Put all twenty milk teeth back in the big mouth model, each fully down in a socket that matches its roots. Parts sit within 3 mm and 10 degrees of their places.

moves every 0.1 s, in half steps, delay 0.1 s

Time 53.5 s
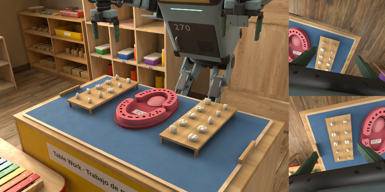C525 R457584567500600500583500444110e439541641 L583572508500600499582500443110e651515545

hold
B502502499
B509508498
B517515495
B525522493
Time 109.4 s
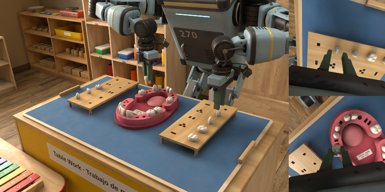C525 R501621541500600500550500413022e447552596 L563627483500600499439500421029e640567482

R498514500 L500510500
R498530500502500500500 L500518502500502500500
R500542500 L500524500e500502500
R500544500 L500528500
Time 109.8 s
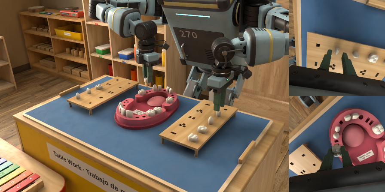C525 R500626541500600501550501413022e448555595 L563630483500600499438500421029e639567482

R500540500500500498500 L500524500500500502500
R500534500 L500520502
R500526500 L500516500
R500518500500500500510 L500512500500500500479
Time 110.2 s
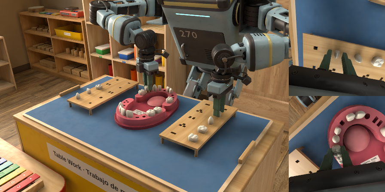C525 R500634541501600501550500413022e448559594 L563635483500600499438499422029e639569483

R500510500 L500506500
hold
hold
hold
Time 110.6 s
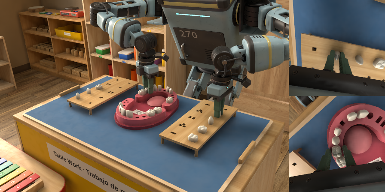C525 R500636541501600501550500413032e448560594 L563636483500600499438499422014e639569483

R500488500e502486498 L500488500
R500472500 L500474500
R500460500 L500460500
R500454500500502500509 L500452500
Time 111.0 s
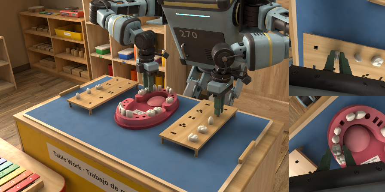C525 R500631541501600501550500413032e448556594 L563631483499600499438499422014e640568482

R490460502500506500500 L492452510
R476472507500514500500 L481454525500498500500
R452486514500528500500 L462464549500494498500e458482487
R429492520500542502500 L443474574500492498500
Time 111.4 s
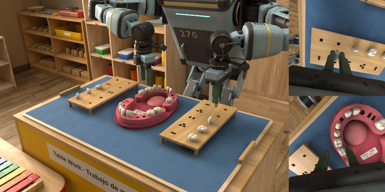C525 R495624543501600501539500408041e445553600 L558621488500600499440499420014e635564481

R413496525500550502500e470492563 L429484593500490500500
R407498525500554500500e472494567 L423490599500490500500
R405500527500558500500e474500569 L423494601502490500500
R405502527500558500500e478504567 L423496601502488500500
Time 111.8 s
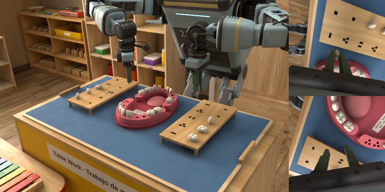C525 R475624548501600501499501400041e438553614 L542618510500600499446499416014e612563479

R405502527500556502500e484504559 L423498601500488502500
R405504527500556502500e488500554 L423502599500490502500
R409510525500554502500 L427508595502490500500
R417512523498550502500 L431510588502490500500
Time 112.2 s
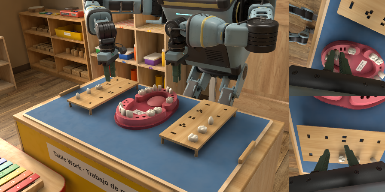C525 R454625554500600500457500410041e435553627 L525619532500600499453500412014e586564485

R437516518500536502500 L448512568500494502500
R458514511500522500500 L467510543500496502500
R482508505500512500500 L487506520
R496502502
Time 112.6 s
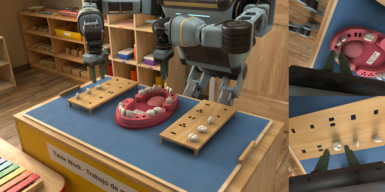C525 R444627557500600500440500420041e435555632 L517621543500600500457500410014e574566491

R500500500 L500500500
hold
R500502500
R500508500 L500514498
R500518500 L500530498
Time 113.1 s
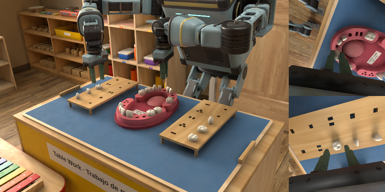C525 R444628557500600500439500420041e435556632 L517621543500600500457500410014e574567491

R500526498 L500542500
R500528498 L500544500498500500500
R500526500 L500540500
R500520500 L498534500
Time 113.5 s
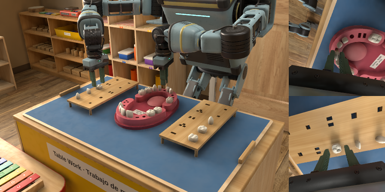C525 R444633557500600500439500420041e435558631 L517630542500600499457499410014e574572492

R502514500 L500526500
R502512500498500500477 L500518500500500500510e500504500
L500510500500500500509
R498502500 L500504500
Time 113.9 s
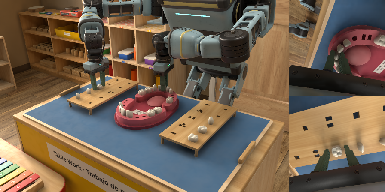C525 R444637557500600499439500420032e434560631 L517636542500600499457499410023e574574492

hold
R500498500
R500488500 L500488500
R500474500500500500490 L500472500
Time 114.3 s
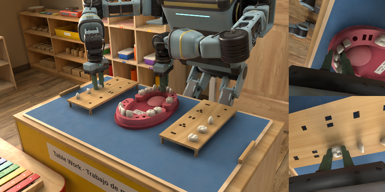C525 R444636557500600499439499420025e435559631 L517636542500600499457499410023e574574492

R500460500 L500458500
R502452500e500476506 L500454500500500500510
R506450496502506500500e502472496 L506462490
R512454488502514500500e504474486 L513474476500502500500
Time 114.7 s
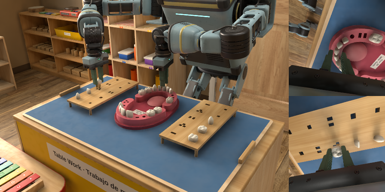C525 R444627556500600499439499421025e435555631 L517627542500600499457499410032e575569491

R523464471500528500500 L526484449500504500500
R535476459500544500500 L537492423500506500500
R542484451500554500500 L547496406502508500500
R548488444500558500500 L551498400500508500500e593488467
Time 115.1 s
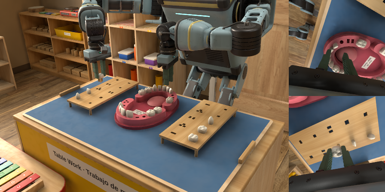C525 R450620550500600500421500439025e436551623 L523623529499600499453499412033e590567484

R550494446500558500500 L553500398500508500500
R546496446498558500500 L551500400500508500500
R548498444498560500500 L551500398500508498500
R548498446500560500500e526488439 L551500398500508498500
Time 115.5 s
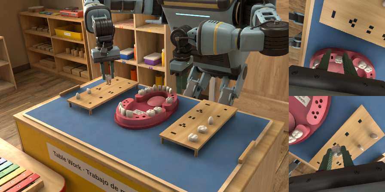C525 R461619537500600499402500480025e440551609 L535623507499600500448499415033e610566479

R546500446500560500500 L551502398500508500500
R546502446500560500500 L551506398498510500500e568490500
R546508448500556500500 L549510402498510500500
R542510453498552500500 L545510410500508500500
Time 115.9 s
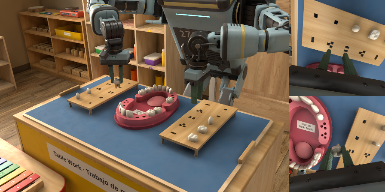C525 R471619526500600500403500525025e447550596 L546624484500600499442499419033e625565479

R533510463498542500500 L536514431
R521510477500526500500 L523514457500502500500
R510506490500512500500 L509508480498502500500
L502502494
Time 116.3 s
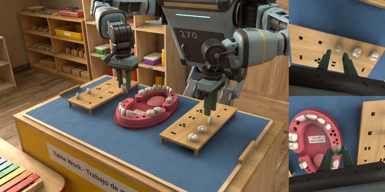C525 R478621519500600500413500550025e451551590 L553627471500600500439500420033e630566480

R500500500
hold
R500502500
R500514500 L500508500
R500530500500500498500 L500520500
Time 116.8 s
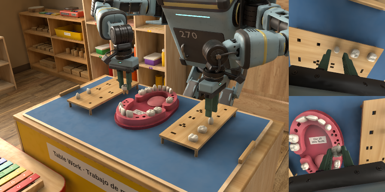C525 R478622518500600500413500550025e451552590 L553627470500600499439499421033e630566480

R498542498 L500526500
R498546498 L500528500
R500542500 L500524500
R500534500 L500520500
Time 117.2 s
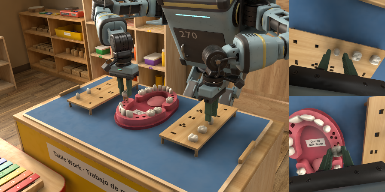C525 R478631518501600500413501550025e452557589 L553633470500600499439499421033e629569480

R500526500 L500516500
R500520500500502500510 L500512500500500500477
R500510500 L500506500
hold
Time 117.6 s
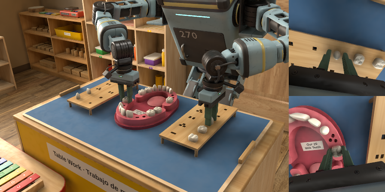C525 R478636518501600500414501551035e452560588 L553636470500600499439499421019e629570480

hold
hold
R500488500 L500490500500500500492
R500472500e500478502 L500474500
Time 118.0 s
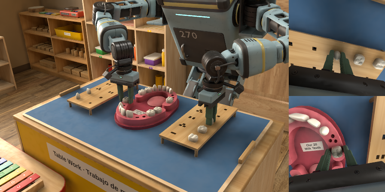C525 R478635518501600500414501551035e452559588 L553635470500600499439499421018e629570480

R500458500 L500458500
R500454502500498500492 L500452500
R494464504500494500500 L492454502500496498500
R484472509500486500500 L478454505500490500500
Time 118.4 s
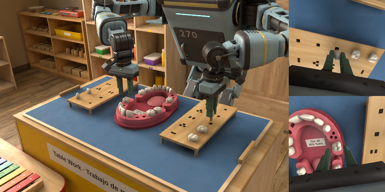C525 R477626519501600499413501549027e451554590 L553625471500600499440499420018e629566480

R469484519502470500500 L456462512500480500500e458480493
R455492528500456500500 L439474516500472500500
R445498534500448500500 L425484519500466500500
R439498536500442500500 L419488521500462500500
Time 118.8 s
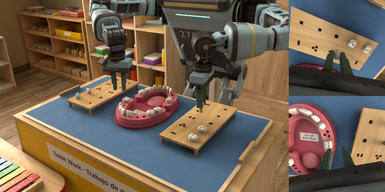C525 R468624524500600500402500521027e446553597 L540619474500600499457499410018e617563479

R439500538500440500500e476496545 L417494523500462500500
R437500538500440500500 L417498523500462500500
R437500538500440500500 L417498523500462500500
R439502538500440500500 L417500523500462500500
